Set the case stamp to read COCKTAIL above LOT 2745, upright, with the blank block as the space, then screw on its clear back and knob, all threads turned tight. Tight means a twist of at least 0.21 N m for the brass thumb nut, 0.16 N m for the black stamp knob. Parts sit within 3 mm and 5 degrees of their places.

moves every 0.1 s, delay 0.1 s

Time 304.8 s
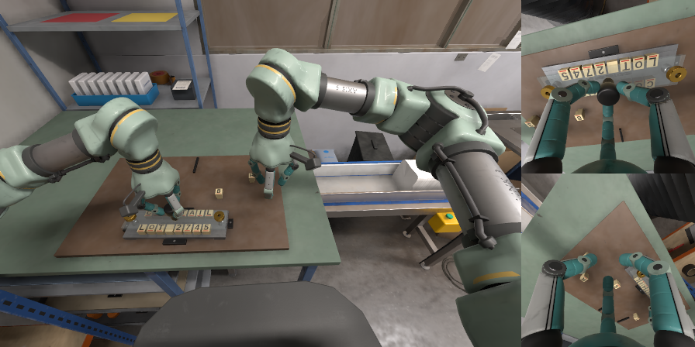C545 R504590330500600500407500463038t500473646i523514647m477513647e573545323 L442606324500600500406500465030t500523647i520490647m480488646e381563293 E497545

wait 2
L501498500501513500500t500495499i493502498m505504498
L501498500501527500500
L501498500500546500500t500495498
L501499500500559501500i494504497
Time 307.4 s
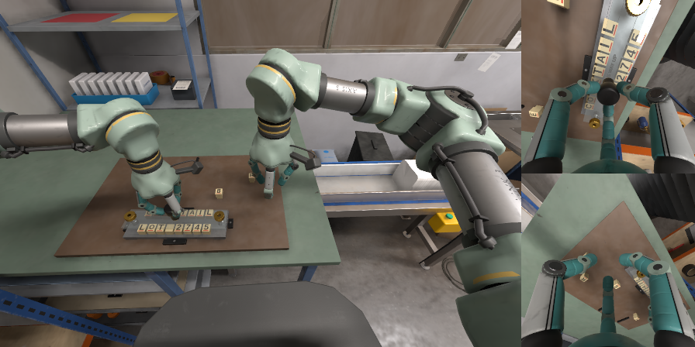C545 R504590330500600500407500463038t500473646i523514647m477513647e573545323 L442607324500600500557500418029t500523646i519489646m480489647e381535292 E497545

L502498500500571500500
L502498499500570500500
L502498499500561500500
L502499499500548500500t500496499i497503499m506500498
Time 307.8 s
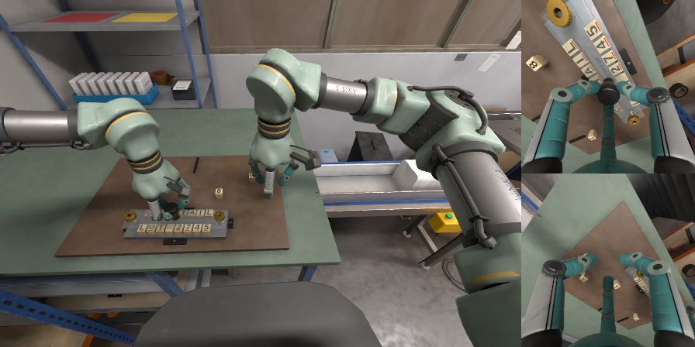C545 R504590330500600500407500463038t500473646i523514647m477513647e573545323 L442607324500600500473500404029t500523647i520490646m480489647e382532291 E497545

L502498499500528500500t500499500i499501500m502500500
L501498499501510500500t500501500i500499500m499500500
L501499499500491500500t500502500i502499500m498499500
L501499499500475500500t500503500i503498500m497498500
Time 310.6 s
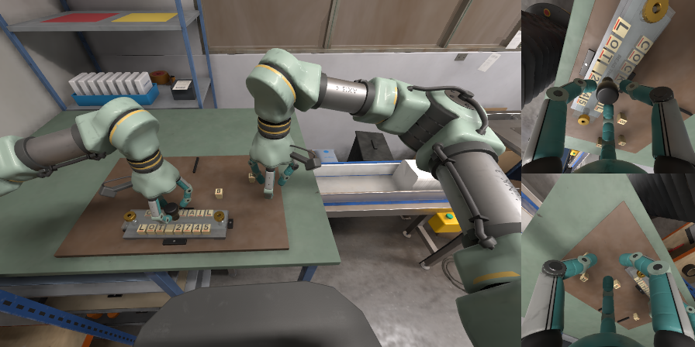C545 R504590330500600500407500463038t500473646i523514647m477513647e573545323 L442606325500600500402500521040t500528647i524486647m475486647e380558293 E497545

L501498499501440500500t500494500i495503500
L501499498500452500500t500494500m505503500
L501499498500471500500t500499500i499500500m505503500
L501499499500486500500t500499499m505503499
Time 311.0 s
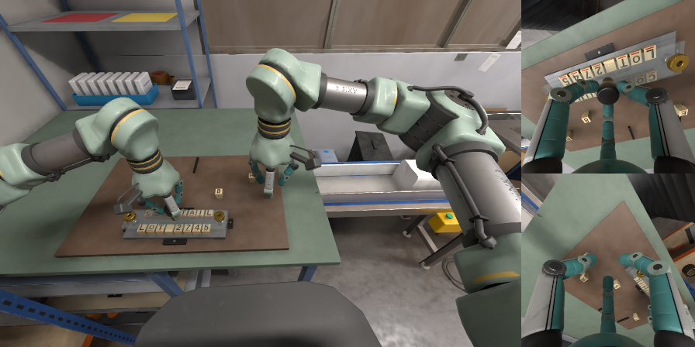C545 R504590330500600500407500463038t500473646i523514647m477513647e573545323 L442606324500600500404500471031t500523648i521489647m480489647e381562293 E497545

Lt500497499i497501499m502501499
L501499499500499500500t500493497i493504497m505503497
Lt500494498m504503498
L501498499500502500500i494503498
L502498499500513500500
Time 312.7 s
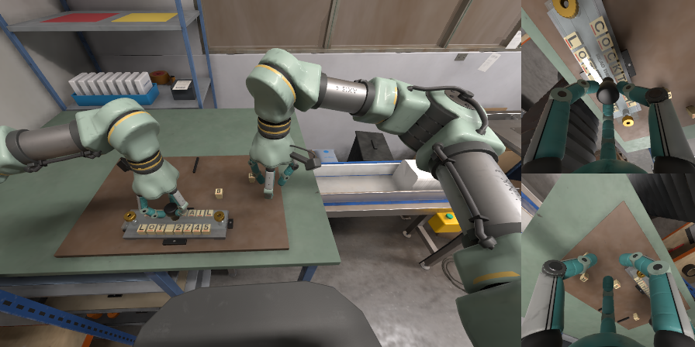C545 R504590330500600500407500463038t500473646i523514647m477513647e573545323 L442607324500600500511500599029t500523647i520489647m482489647e380548292 E497545

L501499498501570500500
L500498499500571500500
L500499499500571500500
L500499499500570500500
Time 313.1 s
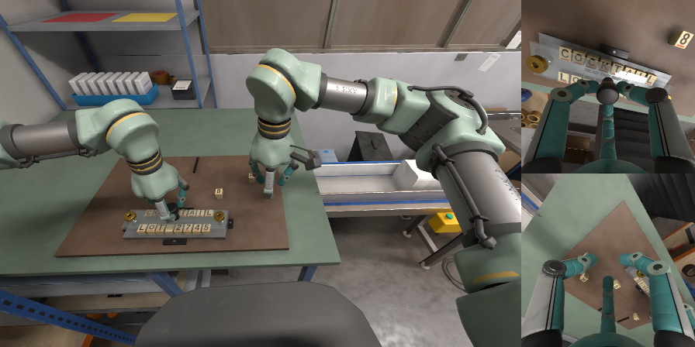C545 R504590330500600500407500463038t500473646i523514647m477513647e573545323 L442607324500600500587500549029t500522647i520489647m482489647e380543292 E497545

L500499499500570500500
L500499499500570500500
L501498499500570500500
L501499500500570500500
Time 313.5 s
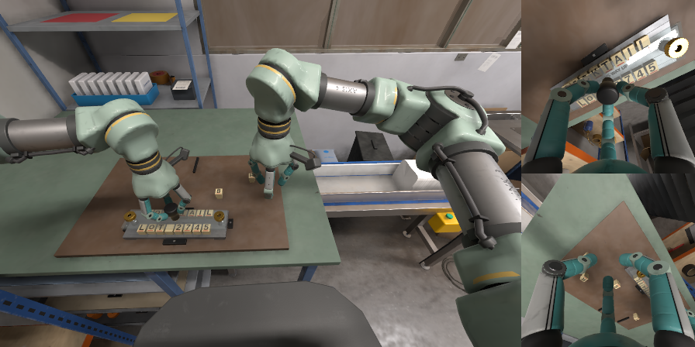C545 R504590330500600500407500463038t500473646i523514647m477513647e573545323 L442607324500600500595500468029t500522647i520488647m482489647e380539291 E497545

L501499500501571500500
L501499500501571500500
L501498500500571501500
L501498500500570501500
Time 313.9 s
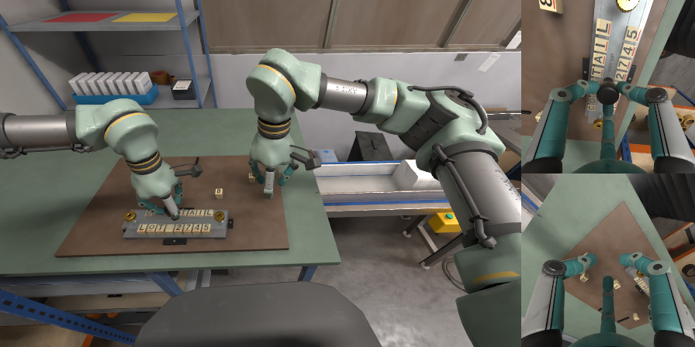C545 R504590330500600500407500463038t500473646i523514647m477513647e573545323 L442607324500600500549500413029t500522647i520488647m481489647e381535291 E497545

L502499500500569501500
L501499500500560500500
L501499499500548500500t500495498i496505498m505502498
L501498499500528500500t500498499i499502499m502500499
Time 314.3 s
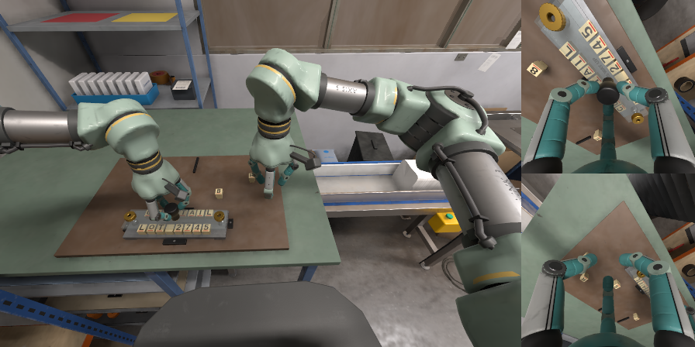C545 R504590330500600500407500463038t500473646i523514647m477513647e573545323 L442607324500600500474500403029t500523647i520489647m481490647e382531291 E497545

L501498499500510500500t500501500i501500500m499500500
L502499499500491500500t500502500i502499500m498499500
L502499499500475500500t500503500i503498500m497498500
L501499498500457500500t500504500i504498500m496497500
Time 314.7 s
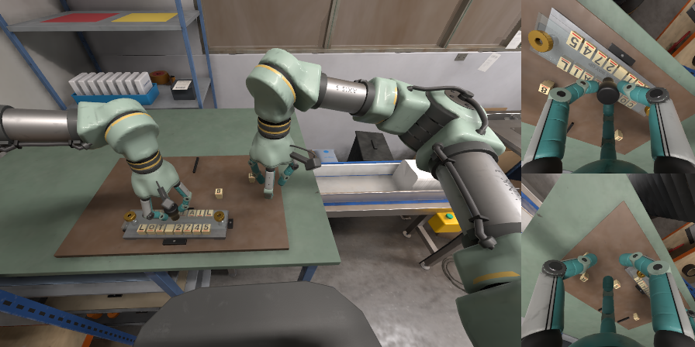C545 R504590330500600500407500463038t500473646i523514647m477513647e573545323 L442607324500600500469500405034t500525647i522487647m479489647e382531291 E497545

L501498498501442500500i502498500
L501499498500433500500i501499500
L501499498500430500500t500500499
L501499499500430500500
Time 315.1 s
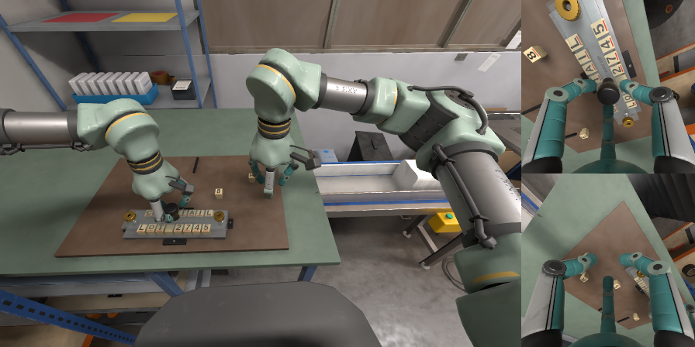C545 R504590330500600500407500463038t500473646i523514647m477513647e573545323 L442607324500600500531500405040t500528647i524486647m476486647e381535291 E497545

L501499499501430500500
L501498499501429500500
L501499498501429500500
L501499499500429499500e499510501
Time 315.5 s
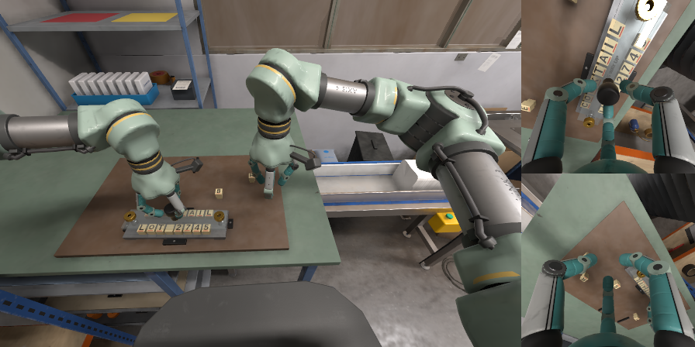C545 R504590330500600500407500463038t500473646i523514647m477513647e573545323 L442607324500600500595500469040t500528647i524486647m476486647e380539292 E497545

L501499499500429499500
L501498499500429500500
L501499498500429500500
L501498499500430500500
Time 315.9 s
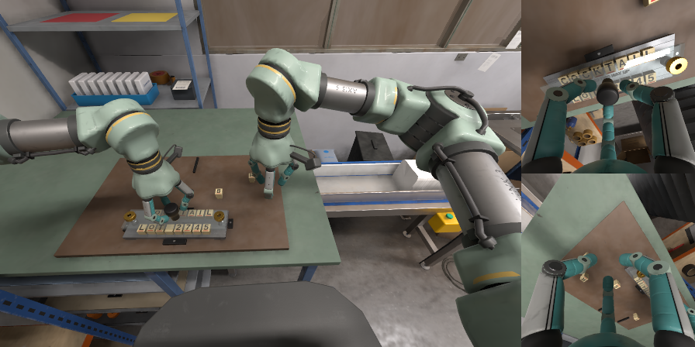C545 R504590330500600500407500463038t500473646i523514647m477513647e573545323 L442607324500600500586500551040t500528647i524486647m476486647e380542292 E497545

L500499499500430500500
L500499499500429500500
L501499499500429500500
L501499499500429500500
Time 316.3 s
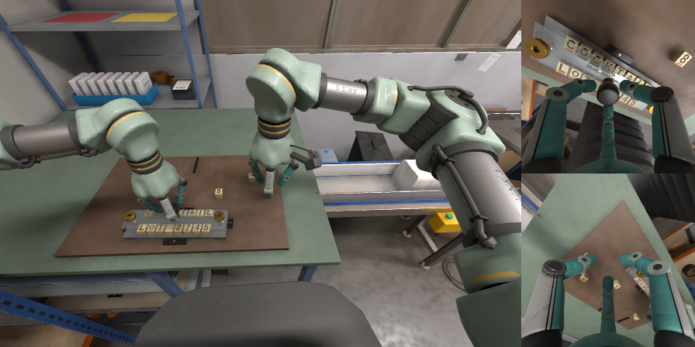C545 R504590330500600500407500463038t500473646i523514647m477513647e573545323 L442607324500600500529500596040t500528647i524486647m476486647e379547292 E497545

L501498499500430500500
L501499499500430500500
L501499498500429500500
L501499498500429500500
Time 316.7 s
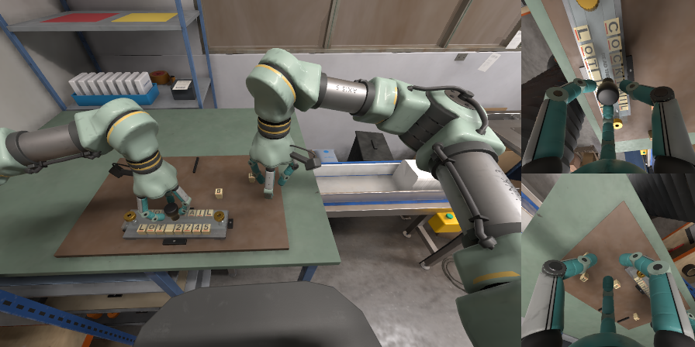C545 R504590330500600500407500463038t500473646i523514647m477513647e573545323 L442607324500600500440500580040t500528647i524486647m476486647e379553292 E497545

L501498499500429500500
L501499499500430500500
L501499499500431500500t500496500i496503500m505503500
L501499499500440500500t500495500i495503500
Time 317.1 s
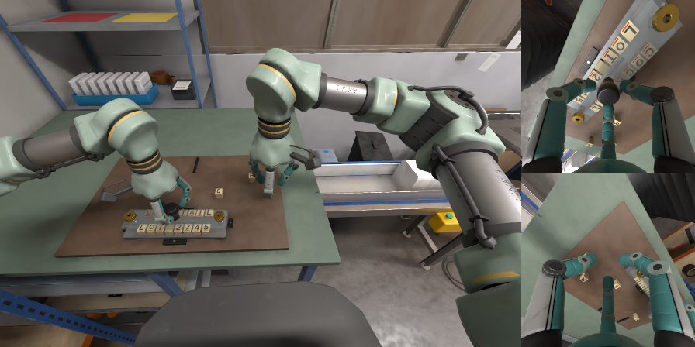C545 R504590330500600500407500463038t500473646i523514647m477513647e573545323 L442607324500600500402500518040t500528647i524486647m476486647e380559292 E497545

L501499499500452500500t500495500m506503499
L501499499500470500500t500495500i495503499m506503499
Lt500499500i498501499m502501499
Lt500496498i493503497m505505497
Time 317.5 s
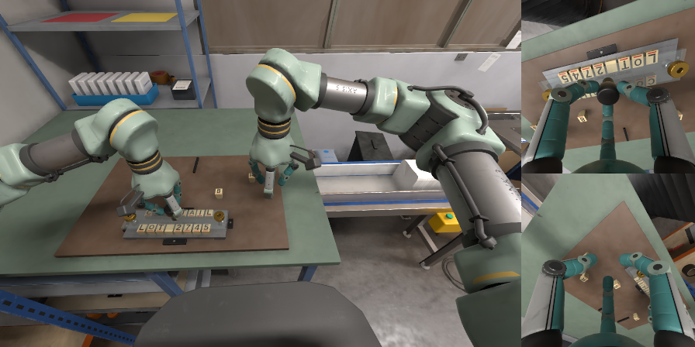C545 R504590330500600500407500463038t500473646i523514647m477513647e573545323 L442607324500600500406500465030t500523647i521489647m481488647e381562293 E497545

Lm506505497
hold
L501498499500502500500m505505498
L501498499500513500500
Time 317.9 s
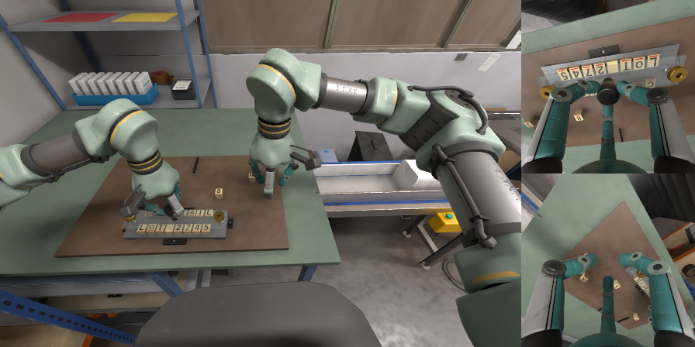C545 R504590330500600500407500463038t500473646i523514647m477513647e573545323 L442607324500600500406500465029t500523646i520489647m481489647e381562293 E497545

L501498499500527500500
L501498499500546500500
L501498499500559501500
L501498499500567501500
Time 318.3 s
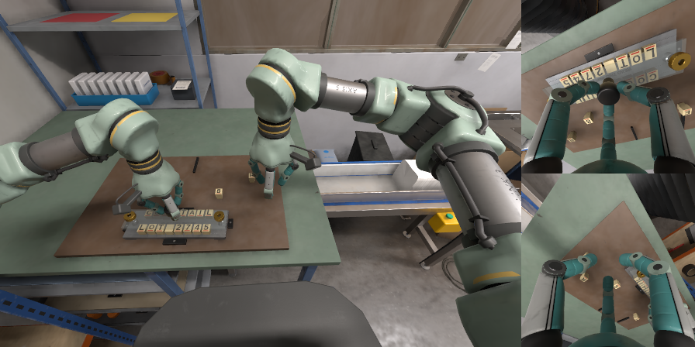C545 R504590330500600500407500463038t500473646i523514647m477513647e573545323 L442607324500600500400500509029t500523646i519488646m480490647e380558293 E497545

L501498499500570500500t500495498i495504498m507502497
L501498499500571500500
L501498499500572500500
L501498499500572500500
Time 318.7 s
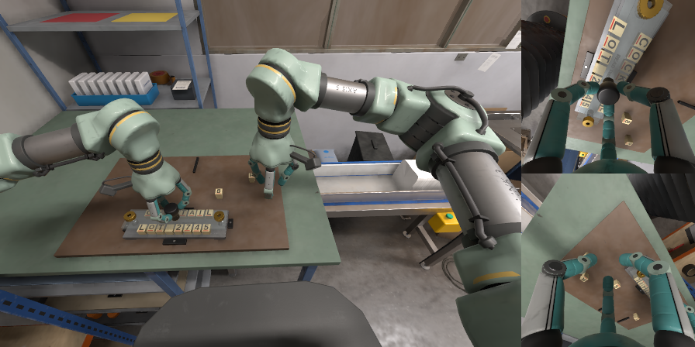C545 R504590330500600500407500463038t500473646i523514647m477513647e573545323 L442607324500600500441500580029t500523646i519488647m481490647e380552292 E497545

L501499499500571500500
L501499499500571500500
L501498499500571500500i495505498m506502498
L501498499500572500500
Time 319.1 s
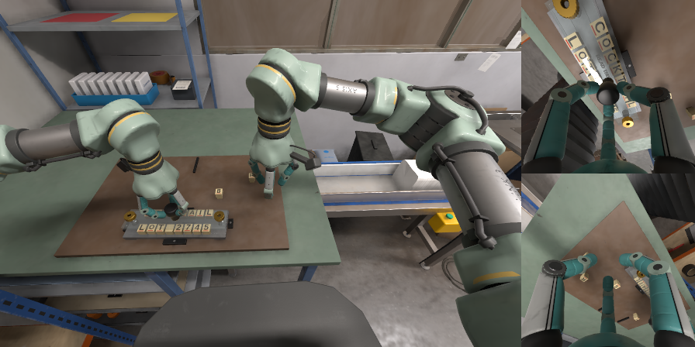C545 R504590330500600500407500463038t500473646i523514647m477513647e573545323 L442607324500600500511500599029t500523646i519488647m481490646e380547292 E497545

L501498499500572500500
L501499499500571500500
L501499499500571500500
L501498499500571500500t500496499i495506497m507502498
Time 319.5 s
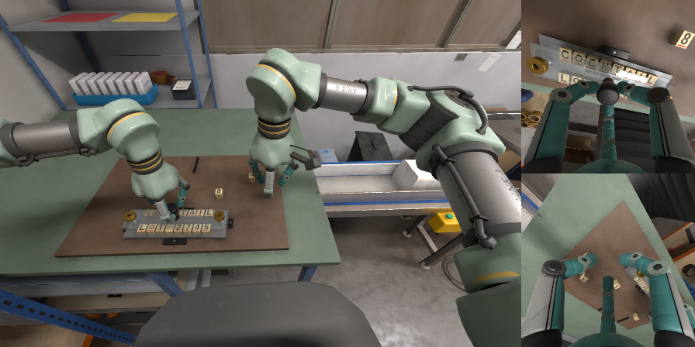C545 R504590330500600500407500463038t500473646i523514647m477513647e573545323 L442607324500600500587500548029t500523646i519488647m481489647e380542292 E497545

L501498499500572500500
L501498499500572500500
L501499499500572500500
L501499499500571500500i497507498m508499498
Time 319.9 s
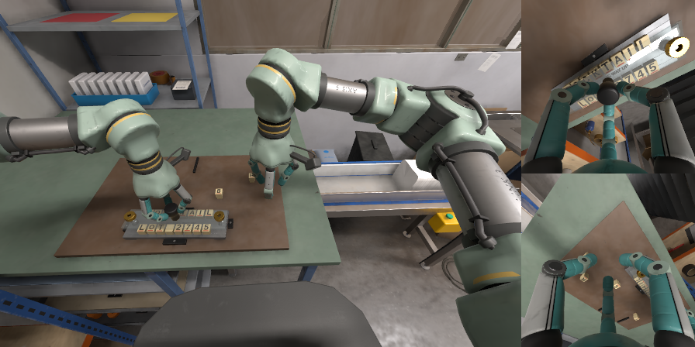C545 R504590330500600500407500463038t500473646i523514647m477513647e573545323 L442607324500600500594500466029t500523646i518487647m480491647e381537292 E497545

L502499499500570500500
L502499499500561500500
L501499499500549500500
L501499499500530500500
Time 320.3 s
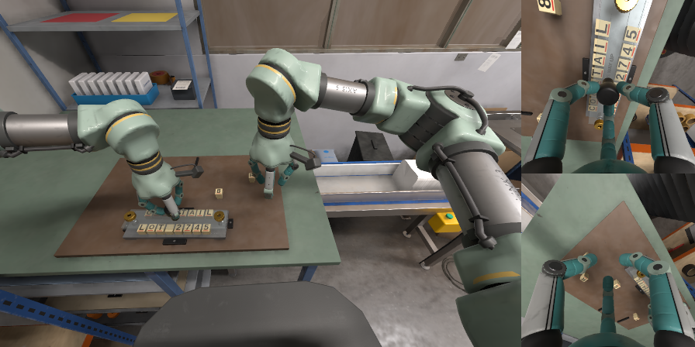C545 R504590330500600500407500463038t500473646i523514647m477513647e573545323 L442607324500600500552500415029t500522646i520489647m480489647e381534291 E497545

L501499499500515500500
hold
hold
hold
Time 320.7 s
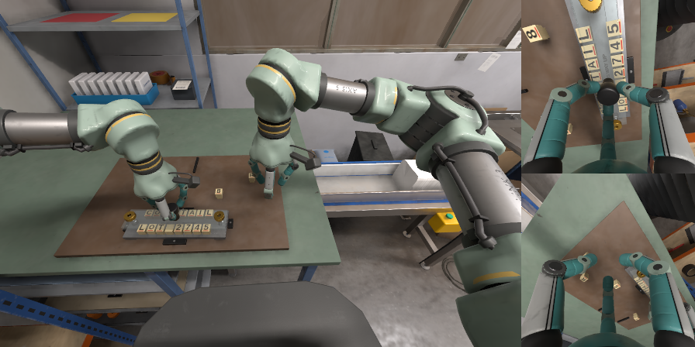C545 R504590330500600500407500463038t500473646i523514647m477513647e573545323 L442607324500600500534500406029t500522646i520490647m480489647e381534291 E497545

hold
hold
Li495504498m508501497
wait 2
Lt500492497i489506495m514504494
Lt500486494i482510491m521509490
Lt500484492i479512488m524511487
L501499499i479512488
L501499499500504500500m524511487
L501499499500508500500
L501499499500514500500
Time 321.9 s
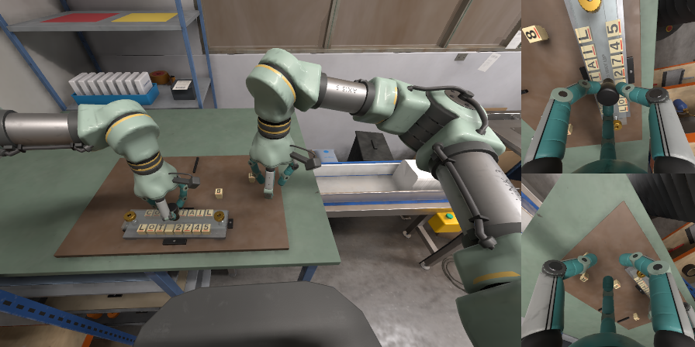C545 R504590330500600500407500463038t500473646i523514647m477513647e573545323 L442607324500600500531500405027t500521646i518489646m481489647e381534291 E497545

L501499499500518500500
L501499499500520500500
L500499498500520500500
L499499498500519500500
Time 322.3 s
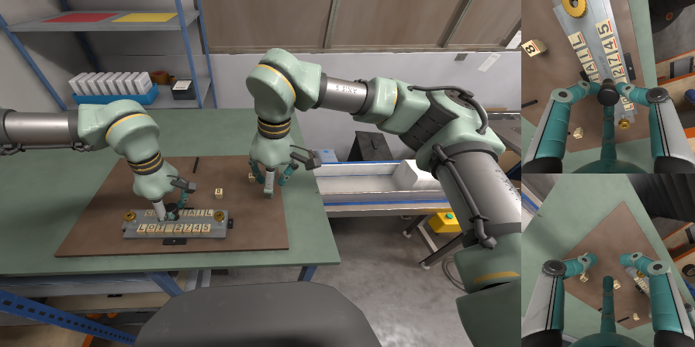C545 R504590330500600500407500463038t500473646i523514647m477513647e573545323 L442607324500600500513500401027t500521646i517489646m480490647e382533291 E497545

L499499497500517500500i482513489m526508487
L498499497500514500500
L497499497500511500500
L498499497i482516488m527507486
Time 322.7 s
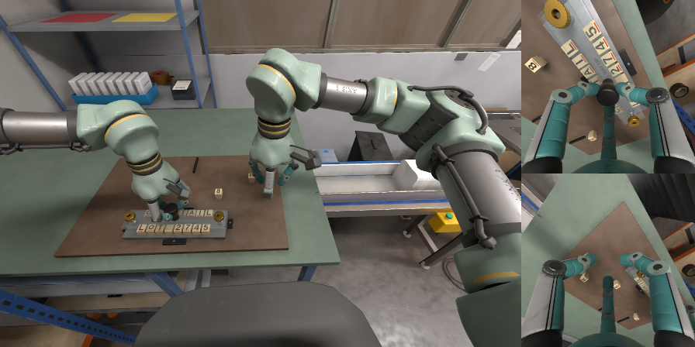C545 R504590330500600500407500463038t500473646i523514647m477513647e573545323 L441607324500600500493500400027t500520645i518486646m480491647e381532291 E497545

hold
hold
L499499497500504501500i482518488m526505487
L499499497500507501500
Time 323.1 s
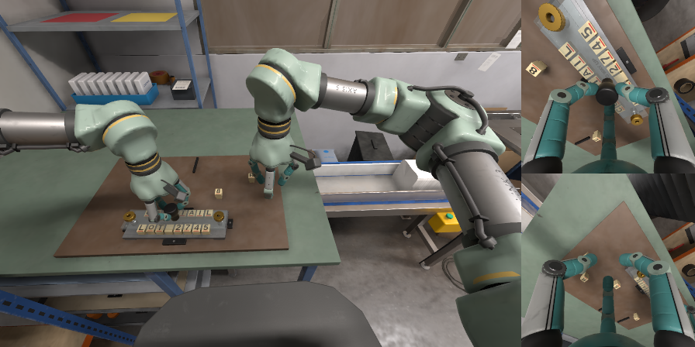C545 R504590330500600500407500463038t500473646i523514647m477513647e573545323 L441607324500600500490500400027t500520645i518486646m481491646e381532290 E497545

L499499498500510500500
L499499498500511500500t499487494i482520488m527504487
L499499498500511500500
L499499498500510501500m527502487
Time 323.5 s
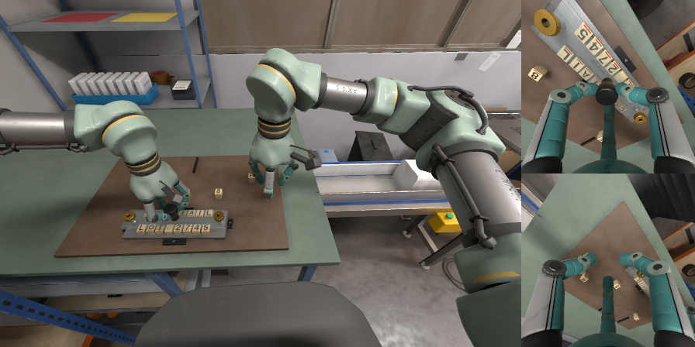C545 R504590330500600500407500463038t500473646i523514647m477513647e573545323 L441607324500600501478501402027t500520645i518486646m481492646e381532290 E497545

hold
Li482521488
hold
Li483522487m527501486
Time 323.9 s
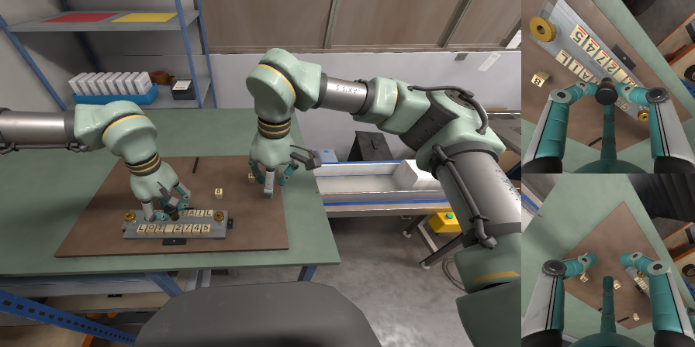C545 R504590330500600500407500463038t500473646i523514647m477513647e573545323 L441607324500600501473501404027t500520645i519486646m482491646e381531290 E497545

hold
L499499497499501500500t499485493i479524484m530502484
L500499498499504500500t499483492i477526482m531503483
L501499499500507500500i478526483m532503482
L502499499500511501500
L503498499500513501500m532502482
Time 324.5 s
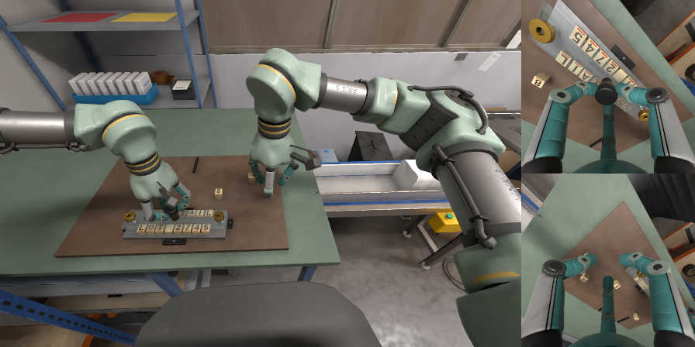C545 R504590330500600500407500463038t500473646i523514647m477513647e573545323 L441607324500600500468500405027t500520645i519485646m482492646e381531290 E497545

L503498500500514501500t499483492i479527483
L504499499500513500500
L504498499500510500500t499483492i480529482m533499483
hold
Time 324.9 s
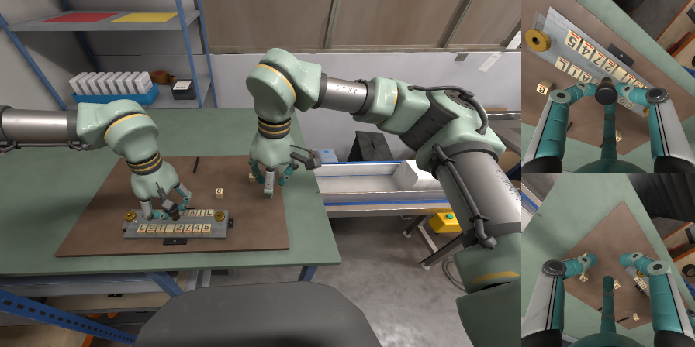C545 R505590330500600500407500463038t500473646i523514647m477513647e573545323 L442607324500600500456500410026t500520645i517484646m481494646e382530291 E497545

Lt499483492i481531482m533497483
hold
Lt499483492i482532482
Lt499487494i483524487m526500488
Lt500495498i494508497m508501497
Lt500501500i501500500m499500500
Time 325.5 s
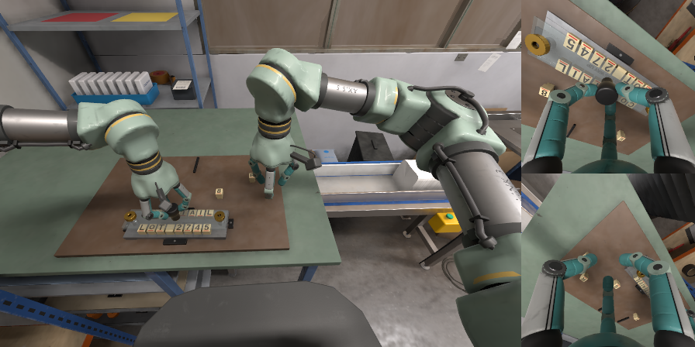C545 R505590330500600500407500463038t500473646i523514647m477513647e574545323 L442607324500600500455500411027t500521645i517484646m481494646e383530291 E497545

Lt500502500i502499500m499498500
Lt500502500i504499500m499497500
L502499499t500503500i504498500m499496500
Li503499500
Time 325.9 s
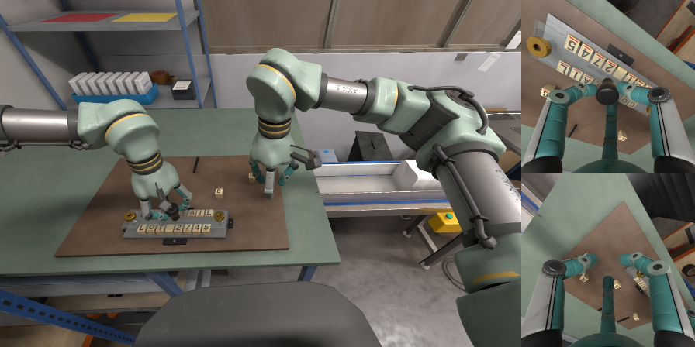C545 R505590330500600500407500463038t500473646i523514647m477513647e573545323 L442607324500600500453500412034t500524646i520482646m477492646e382530291 E497545

Lm499498499
hold
Li501501500m498498500
Lt500502500i502502500m499497500
Lt500502501i503503501m499496501
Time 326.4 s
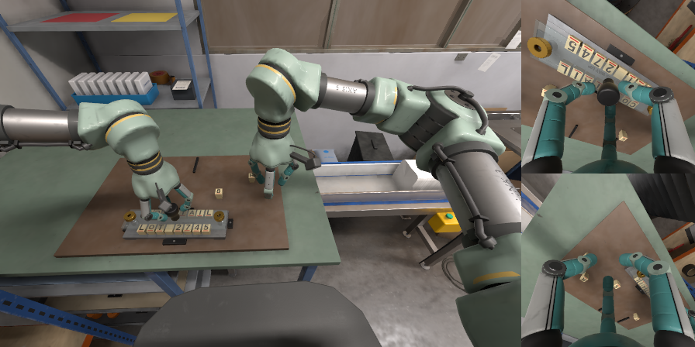C545 R504590330500600500407500463038t500473646i523514647m477513647e573545323 L442607324500600500453500412039t500526646i523483646m475489646e382530291 E497545

L501497499t500502501
L501490499
L499481499500499500500t500501500m500499500
L487469501500493500500m500499500
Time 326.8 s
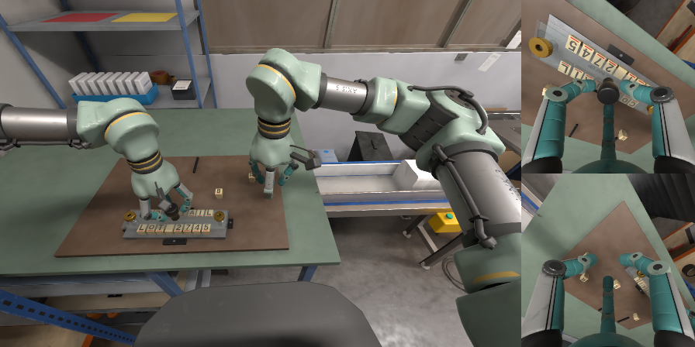C545 R504590330500600500407500463038t500473646i523514647m477513647e573545323 L442604324500600500454500411041t500528647i525485647m475486646e382529291 E497545

L471460503500484500500t500499500i498502499m501500500
L449461506501472500500i499501499
L431469508500462500500
L419481509500456500500
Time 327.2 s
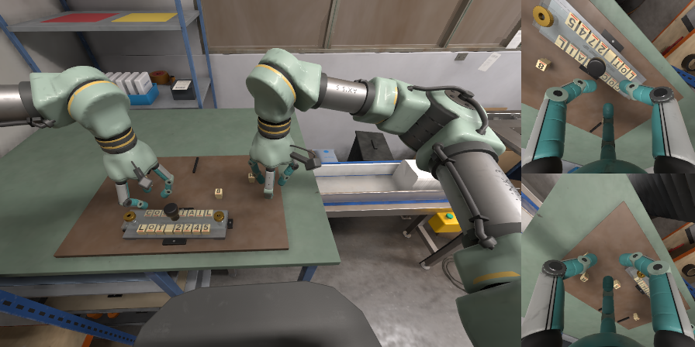C545 R504590330500600500407500463038t500473646i523514647m477513647e573545323 L427592326500600501480501402039t500527647i524486646m476486646e374525280 E497545

L417491509500455500500
L429497508500461501500
L447499506500470501500
L470498503500482501500
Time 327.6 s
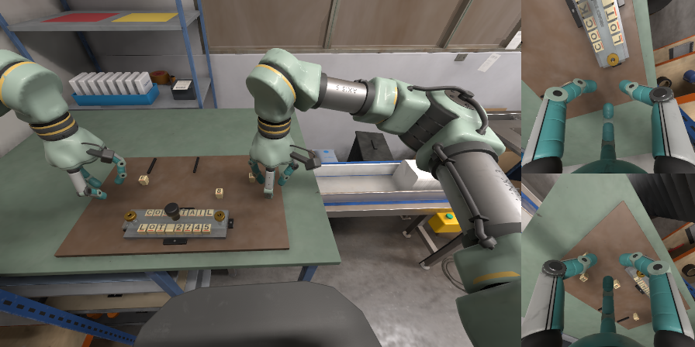C545 R505590330500600500407500463038t500473646i523514647m477513647e574545323 L400591330501600500530500405039t500527647i524486646m476487646e366528268 E497545

L488498501
hold
hold
hold
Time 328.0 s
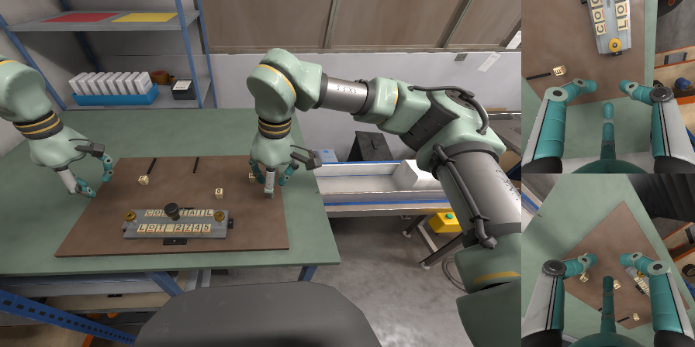C545 R505590330500600500407500463038t500473646i523514647m477513647e573545323 L398591330500600500534500406039t500527647i524486646m476487646e365529267 E497545

hold
hold
hold
hold
